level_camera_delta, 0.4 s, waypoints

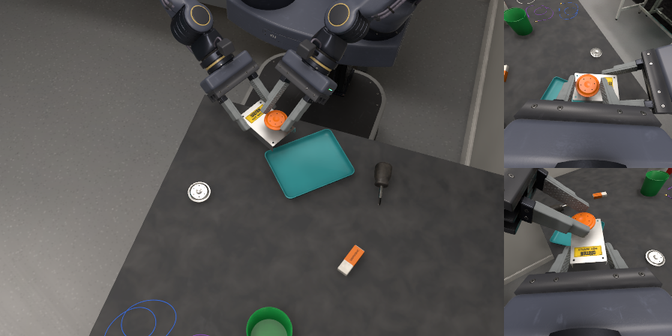R -4 936 662, 58 54 -61, -73 0 -68, 64. L 35 899 631, -58 63 -52, -66 0 75, 47. Camera 1832, -1 87 50, 100 2 0

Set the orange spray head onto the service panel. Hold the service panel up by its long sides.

R500500500500500500490 L500511500501500500491
